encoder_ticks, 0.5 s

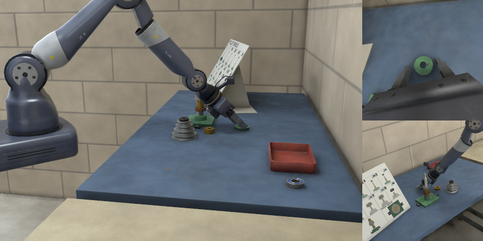R joints 20 58 80 -1 -3 0, 679 -221 23, 67 -24 -70, -33 -94 1, 68. Torso joints 472. Base. Camera -176 -1168 382, 53 81 -27, 84 -55 -1
2272,2703,2955,2034,2016,2052,68,472,0,0,2048

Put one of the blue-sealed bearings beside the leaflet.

2266,2515,3173,2045,1986,2042,56,472,0,0,2048
